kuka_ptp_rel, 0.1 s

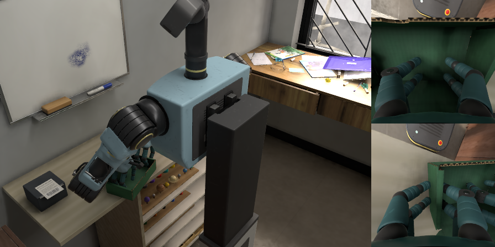R joints 31 29 -62 89 -124 74 119, 397 -72 876, -9 27 -96, -30 91 28, 6, tips 19 -11 129, 19 11 129, -19 11 129, -19 -11 130. L joints 30 22 -68 93 -146 85 170, 375 60 868, 4 1 -100, -31 95 0, 44, tips 19 30 131, 19 -30 131, -19 -30 131, -19 30 131. Torso joints 871. Base. Camera -526 713 1865, 55 -63 -55, -76 -65 0

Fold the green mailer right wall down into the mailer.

R: PTP_REL {A1 0.81, A2 -1.30, A3 -1.59, A4 -0.04, A5 -2.96, A6 2.08, A7 2.44}
R: GRIP(0.0)
R: SET_thumb({thumb_x 0.0, thumb_y -1.3, thumb_z 0.6})
R: SET_index({index_x 0.0, index_y 1.4, index_z 0.4})
R: SET_middle({middle_x 0.0, middle_y 1.8, middle_z 0.1})
R: SET_ring({ring_x 0.0, ring_y -1.2, ring_z 0.2})
L: PTP_REL {A1 0.02, A2 -0.02, A3 0.01, A4 -0.05, A5 0.02, A6 0.00, A7 -0.02}
L: GRIP(59.5)
